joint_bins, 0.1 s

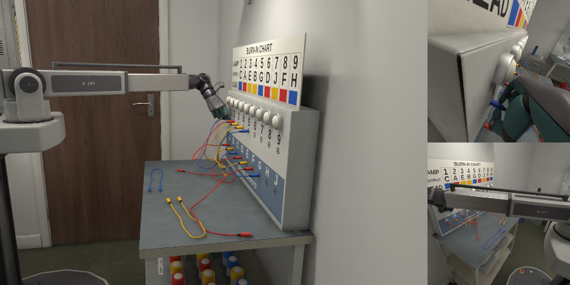R joints -23 90 282 -43 -86 123, 849 181 221, 41 -1 -91, -1 -100 0, 0, tips 18 34 105, 18 63 104, 7 32 70, -8 28 64, -18 31 57. Torso joints 700. Base. Camera 398 -1246 469, 26 94 -23, 97 -26 2

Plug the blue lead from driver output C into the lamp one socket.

128 128 128 128 128 128 21 128 128 128 128 128 128 128 129 133 127 130 133 127 129 128 128 128 128 128
